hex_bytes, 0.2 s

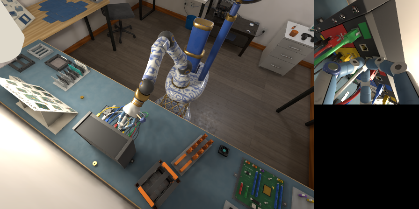R -138 716 290, -50 62 -61, -83 -53 14, 8, tips 0 -13 146, 7 4 142, -14 5 147. Base. Camera 953, 6 85 52, 100 -7 0

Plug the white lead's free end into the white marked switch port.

8058037FD800800800FFF800800800800800800800800800800800800
